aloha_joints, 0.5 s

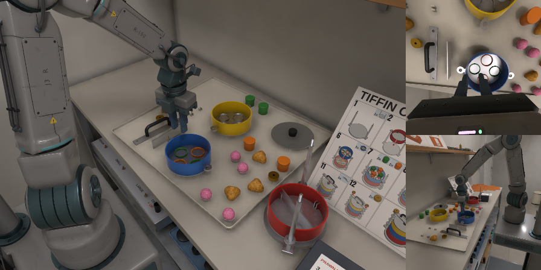R joints -61 16 -45 126 17 44 -12, 413 135 111, 0 0 -100, 30 -96 0, 24. Torso joints 515. Base. Camera 55 -482 668, 45 62 -64, 79 -62 -5
[-1.061, 0.286, -0.786, 2.196, 0.288, 0.767, -0.217, 0.22, 0.515, 0.000, 0.000, 0.000]

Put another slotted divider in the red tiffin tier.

[-1.184, 0.428, -0.739, 2.156, 0.448, 0.716, 0.043, 0.22, 0.515, 0.000, 0.000, 0.000]
